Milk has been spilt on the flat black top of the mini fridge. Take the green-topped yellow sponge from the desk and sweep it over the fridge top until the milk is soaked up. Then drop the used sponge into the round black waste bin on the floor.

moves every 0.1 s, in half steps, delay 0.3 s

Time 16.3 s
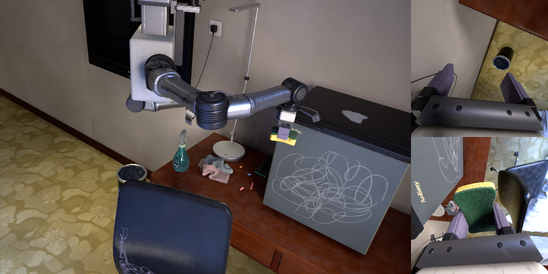C531 R595650518500600500465500406048e521615483 L506738697502585552450546427094e424706673

R540454510500516500500
R527466508500512500500
R516478505498508499500
R509490502
hold
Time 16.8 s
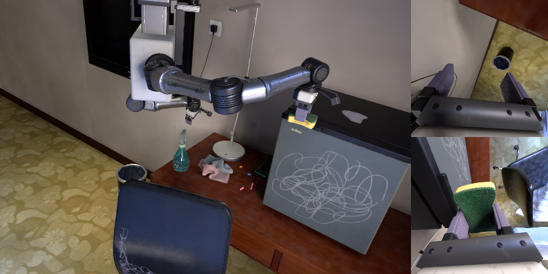C531 R607635520500600500448500414048e532607493 L506738697502585552450546427094e424706673

hold
hold
B501499503
B506496513
B513491526
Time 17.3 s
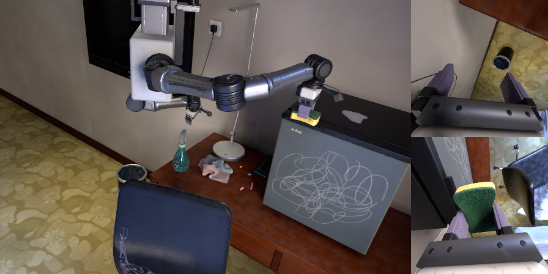C531 R608634520500600500447500415048e533606494 L506738697502585552450546427094e424706673

B519485540
B525480552
B529476562
B531472569
B531468573
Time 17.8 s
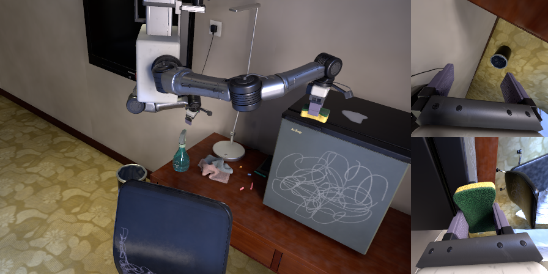C531 R626634532500600500457500410048e554606498 L504738697496585552458546421094e425706663

B530466574
B528465574
B524465570
B520468563
B516472554
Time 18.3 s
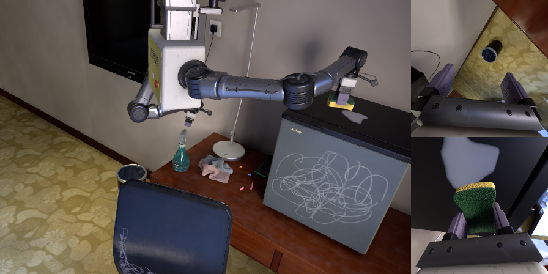C531 R661633565500600500483500401048e601606512 L500738691483585549481546413094e433706637

B511477542
B507484530
B504492516
hold
hold
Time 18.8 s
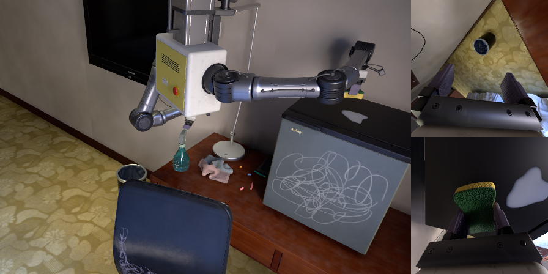C531 R678633588500600500501500400048e628606526 L496738682474585545498546411094e440706617

hold
hold
hold
R497506498
R493518492
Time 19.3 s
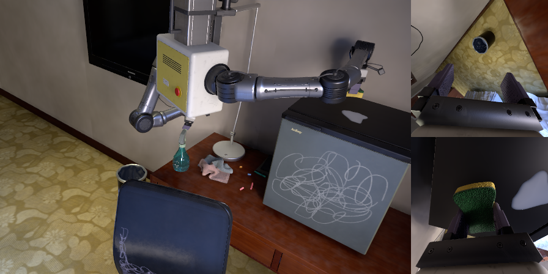C531 R678634590500600500502500400048e629606527 L495738682473585545498546411094e440706617

R489528489
R482534484
R475524476
R469508468
R468498460
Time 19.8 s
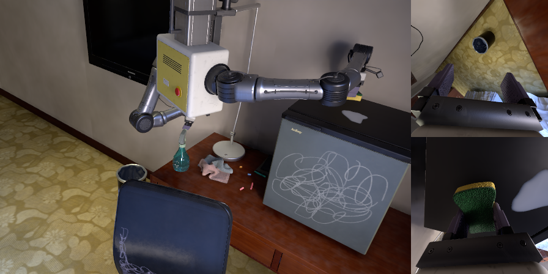C531 R675639588500600500502500400048e629609522 L495738682473585545498546411094e440706617

R471500452
R480502447
R491504443
R499504442
R501502443
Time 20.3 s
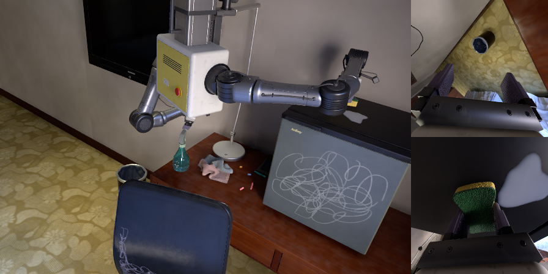C531 R668640576501600500502500400048e624611509 L495738682473585545498546411094e440706617

R501502443
R502502441
R502504441
R501504443
R501504443
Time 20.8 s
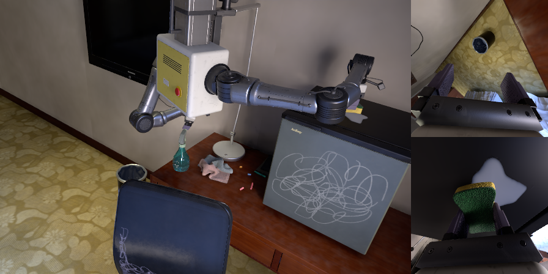C531 R668641560500600500502500400048e619614498 L495738682473585545498546411094e440706617

R502504441
R504506442
R504506442
R513504450
R529504459
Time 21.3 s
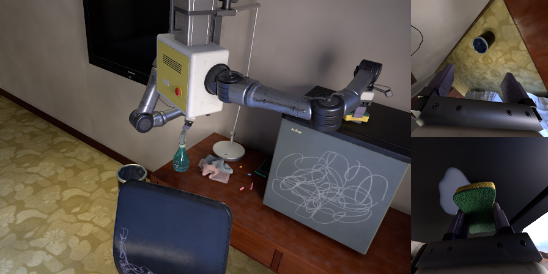C531 R669642545500600500502500400048e613616488 L495738682473585545498546411094e440706617

R543504477
R552504497
R547504521
R530504540
R514504554
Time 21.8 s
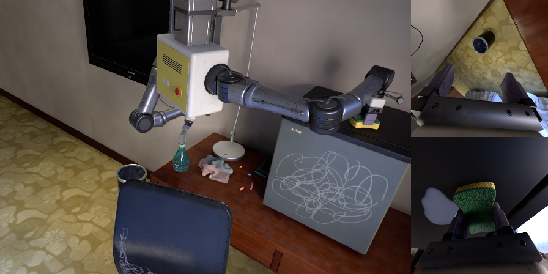C531 R677643536500600500502500400048e613616489 L495738682473585545498546411094e440706617

R505502556
R499502557
R498504559
R496504560
R498502559
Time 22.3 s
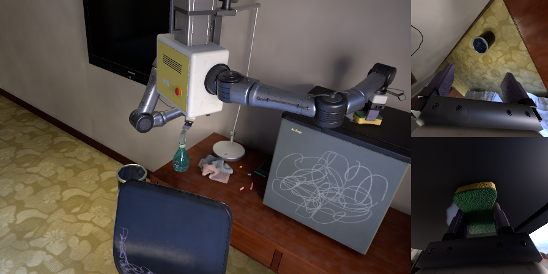C531 R681644549500600500502500400048e620615499 L495738682473585545498546411094e440706617

R498502559
R498502559
R496502560
R495504559
R492504557
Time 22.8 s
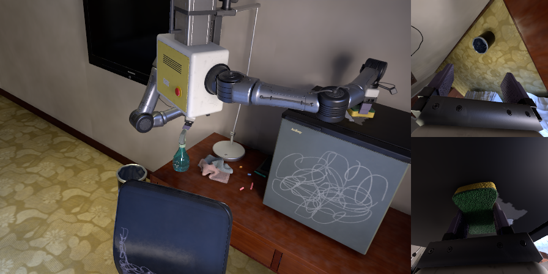C531 R681644565500600500502500400048e624615508 L495738682473585545498546411094e440706617

R487504556
R483502552
R481502548
R482504539
R484504531
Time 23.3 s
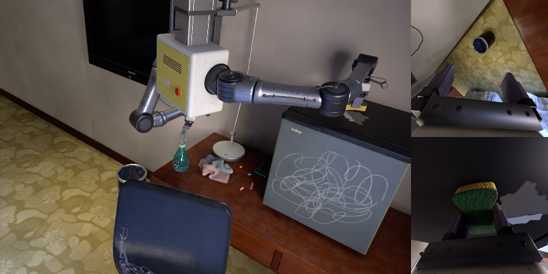C531 R678644580501600500502500400048e628614518 L496738682473585545498546411094e440706617

R490504520
R494502511
hold
R498502499
hold
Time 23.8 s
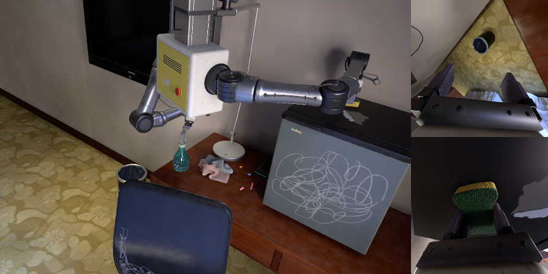C531 R675644587501600500502500400048e629614522 L496738682473585545498546411094e440706617

R495504494
R488504486502500501500
R480504477
R470504470
R466504462
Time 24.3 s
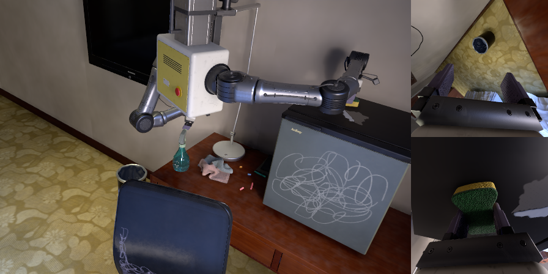C531 R674644587501600500502500400048e629615520 L496738682473585545498546411094e440706617

R467504454
R473504449
R481504445
R489504441
R495506441
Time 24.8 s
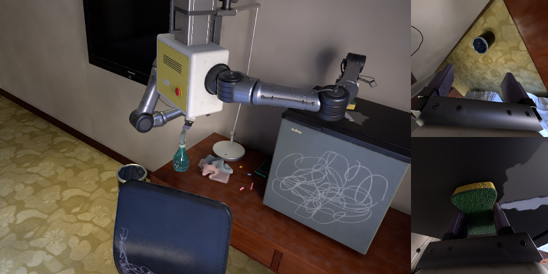C531 R666644577501600501502501400048e624616508 L495738682473585545498546411094e440706617

R498504440
R501504440
R501506440
R501504440
R501504440
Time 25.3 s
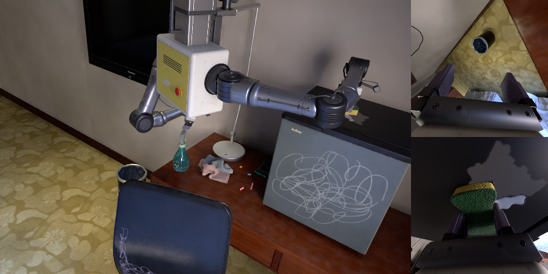C531 R665645562500600501502501400048e619617497 L495738682473585545498546411094e440706617

R501506440
R501506440
R499504439
R501504440
R501506446
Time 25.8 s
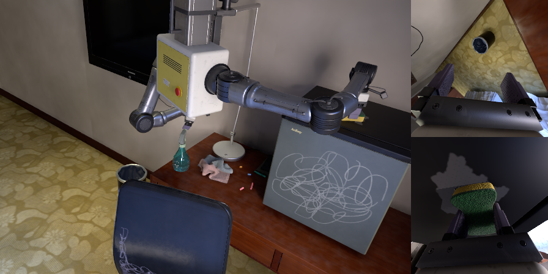C531 R666645548500600501502501400048e613618488 L496738682473585545498546411094e440706617

R501504453
R500504460
R499504472
R499504484
hold
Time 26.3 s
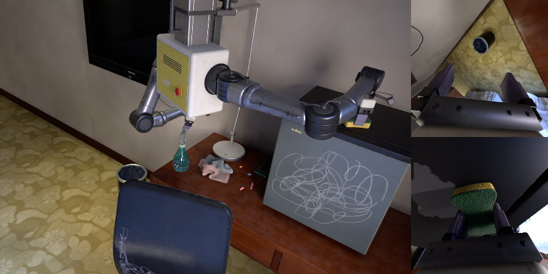C531 R666645535500600501502501400048e607619482 L496738682473585545498546411094e440706617

hold
R495492491498500499500
R490476487498498496500
R485462486499496489500
R483452487499494482500
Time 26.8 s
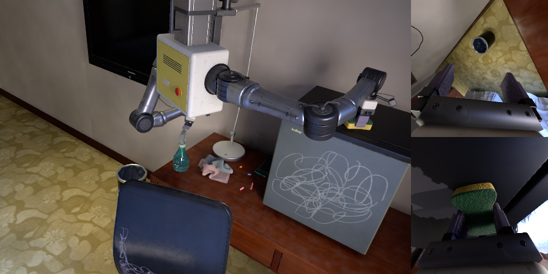C531 R666644533500600500502500400048e606619481 L496738682473585545498546411094e440706617

R475446480501492476500
R464448475502492474500
R454460472504492472500
R446472471504492472500
R447482474501492478500
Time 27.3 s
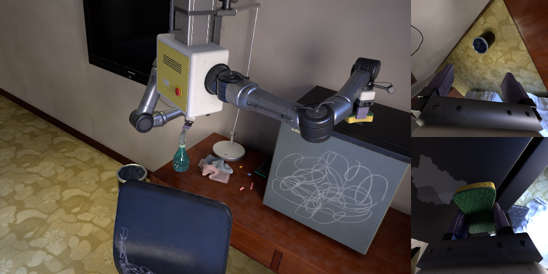C531 R660632529518598501508500400048e599619474 L495738682473585545498546411094e440706617

R453488479501494486500
R464492485
R473494489501500498500
R486498495
hold
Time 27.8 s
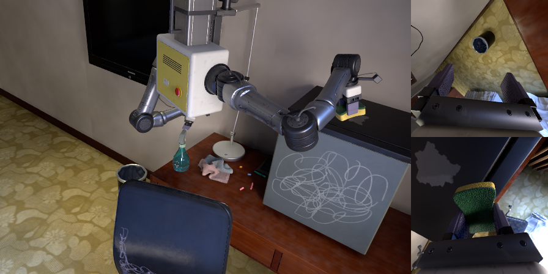C531 R647627522535594504514499401048e585621464 L495738682473585545498546411094e440706617

hold
hold
B499501500
B498505500
B496510501
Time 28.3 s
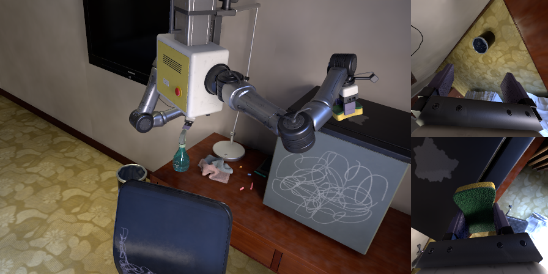C531 R645626522535594504514500401048e583621463 L495738682473585545498546411094e440706617

B494515503
B493520503
B491525504
R499500502 B489529504
B487534505
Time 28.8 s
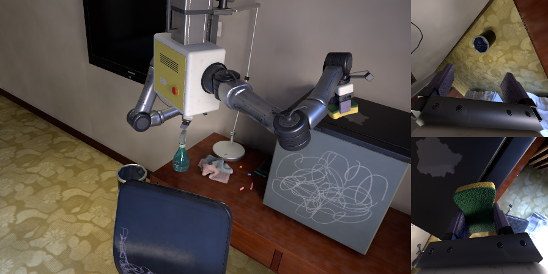C531 R640626526535594505514500401048e579621468 L490738686473585544499546411094e434706620

B486539506
B485543507
B483547507
B482550507
B482554508
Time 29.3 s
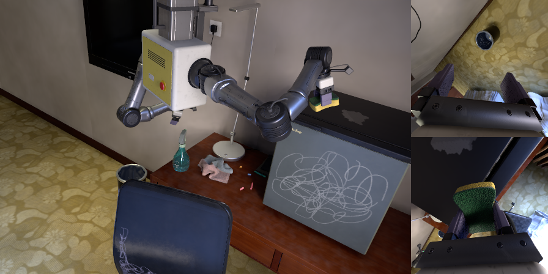C531 R625626542535594505516500401048e565621481 L471738698472585544501546411094e417706631

B481558509
B480561509
B480563509
B480565509
B479567510
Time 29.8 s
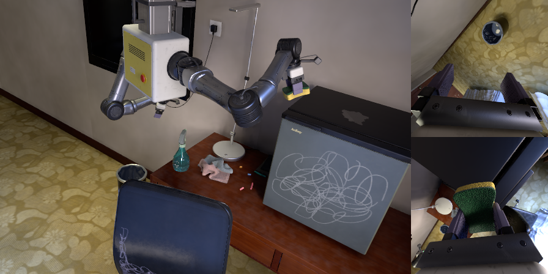C531 R601626565535594506519500402048e543621503 L442738716471585543503546411094e391706647

B479569510
B480570510
B480571510
B480573511
B481573511
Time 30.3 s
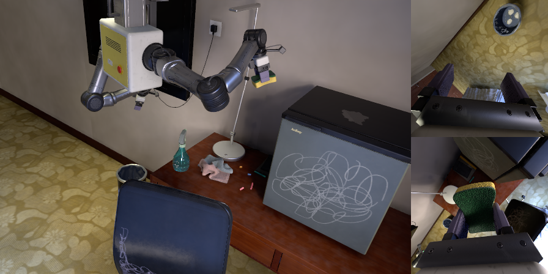C531 R571626592534594508523500403048e516621528 L407738738469585542507546411094e359706667

B482572510
B483570510
B483569510
B484568510
B486566509
